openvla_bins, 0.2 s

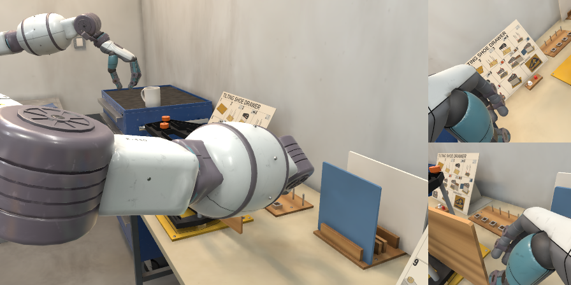R 98 145 928, -44 67 60, 65 -23 73, 20, tips 21 38 153, 34 78 154, 9 78 154. L -342 -223 1444, 1 95 30, -98 6 -16, 20, tips 21 -38 153, 34 -78 155, 9 -78 154. Base. Camera 547, -1 -95 -30

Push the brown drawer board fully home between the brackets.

115 123 145 128 128 128 42 128 128 128 128 128 128 128 128 128 128 128 128 128 128 128 44 128 128 128 128 128 128 128 128 128 128 128 128
